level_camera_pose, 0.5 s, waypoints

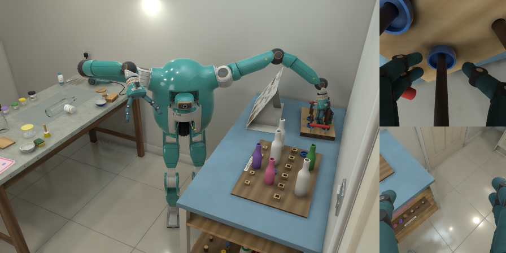R -213 689 1254, 32 65 -70, -91 0 -42, 126, tips 0 -75 146, 12 74 147, -12 74 147. L 791 973 1647, 19 93 -32, 85 1 53, 54, tips 0 36 146, 12 -35 146, -12 -35 147. Base. Camera 1037, -1 51 86, 100 1 0
R447672564532565430409500458126t500500500i500500500m500500500 L698743662519593468585501553054t500500500i500500500m500500500 B500500500

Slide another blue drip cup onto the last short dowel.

L697726655514595472598491517054i500499501
